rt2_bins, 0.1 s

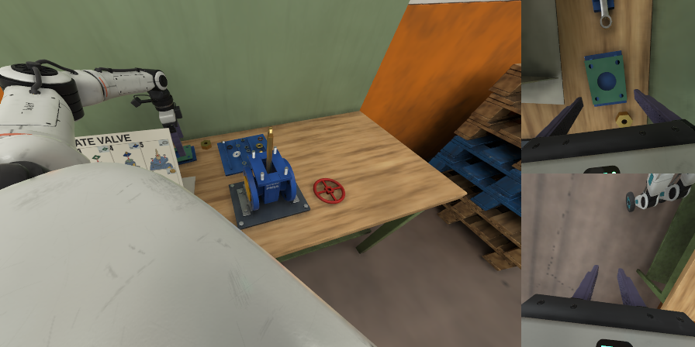R 381 -588 1128, 0 0 -100, 40 92 0, 45. L 361 697 851, -1 -1 -100, 48 88 -1, 122. Base. Head 40 49. Camera 130 51 1332, 50 43 -75, 64 -76 0

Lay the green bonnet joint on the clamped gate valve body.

0 128 128 128 128 128 128 164 128 128 126 128 128 128 12 128 128 128 128 128
